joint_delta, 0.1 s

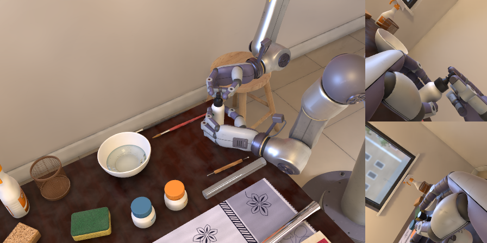R joints -13 64 101 151 61 -95, 588 165 163, 21 98 0, 98 -21 -7, 6, tips 16 31 137, 24 71 138, 5 36 99, -11 31 89. L joints 16 52 126 -43 -77 66, 590 177 105, 40 -91 -11, -91 -40 -7, 30, tips 16 -27 136, 25 -74 137, 5 -74 137, -14 -73 133. Camera 531 990 901, 14 -69 -71, -99 -12 -7

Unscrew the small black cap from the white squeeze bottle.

R500500500499500500494t501509498i499491497m500500498r500500499 L500500500500500500485t501469490i499514496m500513495r500505498
